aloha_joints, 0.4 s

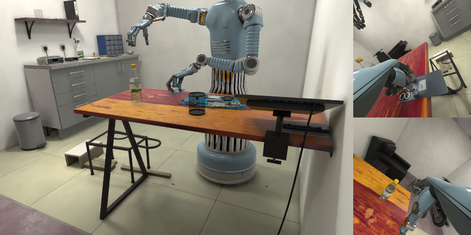R joints 85 87 -78 112 -109 40 -140, 588 -221 1033, 0 0 -100, 95 31 0, 108, tips 16 23 127, 25 155 127, 7 155 127, -11 156 122, -28 155 104. L joints 22 21 -50 110 7 -56 24, 426 -91 742, 1 -2 -100, -76 65 -2, 33, tips 16 -65 127, 25 -114 128, 6 -114 127, -9 -63 72, -21 -61 63. Torso joints 373. Camera 1383 1036 1067, -61 -72 -33, -76 65 -3
[0.375, 0.361, -0.877, 1.912, 0.122, -0.970, 0.421, 0.30, 0.016, -0.065, 0.127, 0.025, -0.114, 0.128, 0.006, -0.114, 0.127, -0.009, -0.063, 0.072, -0.021, -0.061, 0.063, 1.488, 1.524, -1.365, 1.961, -1.901, 0.701, -2.439, 1.00, 0.016, 0.023, 0.127, 0.025, 0.155, 0.127, 0.007, 0.155, 0.127, -0.011, 0.156, 0.122, -0.028, 0.155, 0.104, 0.373]

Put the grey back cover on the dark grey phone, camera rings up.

[0.378, 0.359, -0.884, 1.939, 0.125, -1.007, 0.417, 0.30, 0.016, -0.064, 0.126, 0.025, -0.114, 0.128, 0.006, -0.114, 0.127, -0.009, -0.063, 0.071, -0.020, -0.061, 0.063, 1.488, 1.525, -1.364, 1.962, -1.901, 0.701, -2.438, 1.00, 0.016, 0.023, 0.126, 0.025, 0.155, 0.127, 0.006, 0.155, 0.127, -0.011, 0.156, 0.122, -0.028, 0.156, 0.103, 0.373]
